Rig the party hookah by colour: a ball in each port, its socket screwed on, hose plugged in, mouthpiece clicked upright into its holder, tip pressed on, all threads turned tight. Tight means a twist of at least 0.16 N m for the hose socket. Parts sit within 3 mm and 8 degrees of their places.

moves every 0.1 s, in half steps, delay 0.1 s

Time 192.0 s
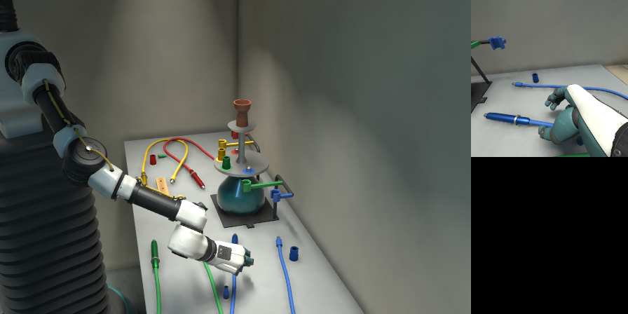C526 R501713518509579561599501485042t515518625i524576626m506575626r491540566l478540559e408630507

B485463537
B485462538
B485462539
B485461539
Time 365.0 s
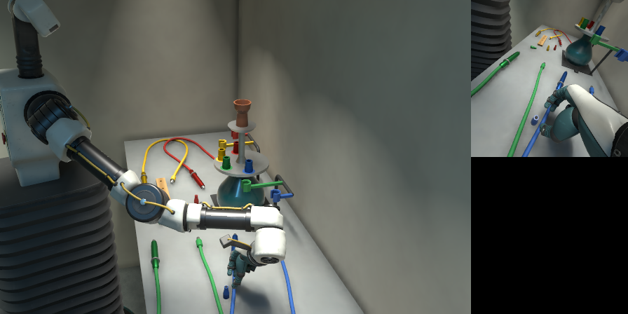C526 R499714500469595498492500600032t515524624i524570625m507570625r490540566l479539560e445654499

R478526495
R476534494
R479532498
R479530501
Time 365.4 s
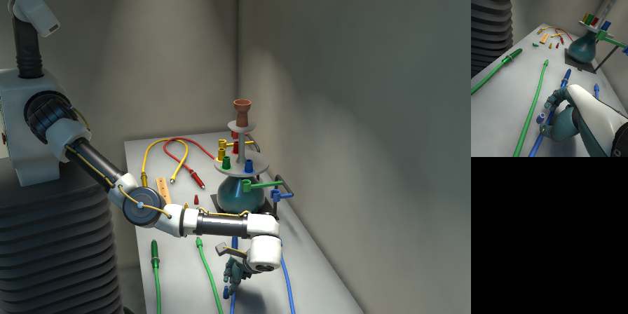C526 R496720499469595498492500600032t515524624i524570625m507570625r490540566l479539560e443656498

R484524501
R488514501
hold
hold
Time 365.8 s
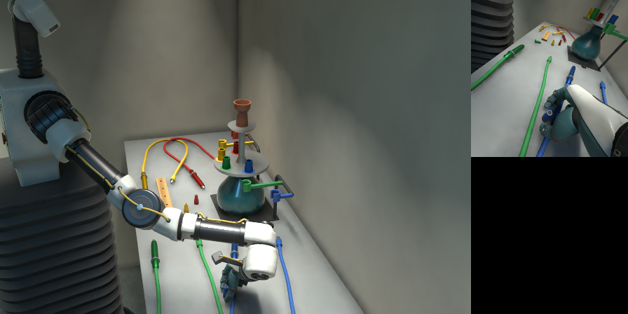C526 R494726499469595498492500600032t515524624i524570625m507570625r490540566l479539560e442658499

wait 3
R495494502
hold
R495494502
hold
hold
Rt500505500i500495500m500496501
hold
Rt500505500i500494500m500495500
Rt500505500i500494500m500494500
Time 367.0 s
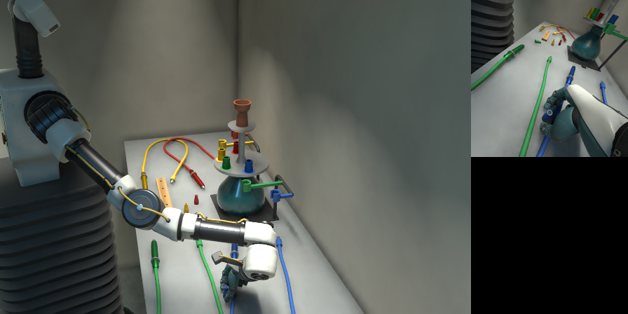C526 R494725498469595498492500600026t515527624i524567626m507568626r490540566l479539560e442658499

Rt500504500i500494500m500494500
Rt500504500i500494500m500495500
Rt500504500i500494500m500494500
Rt500505500i500494500m500494500
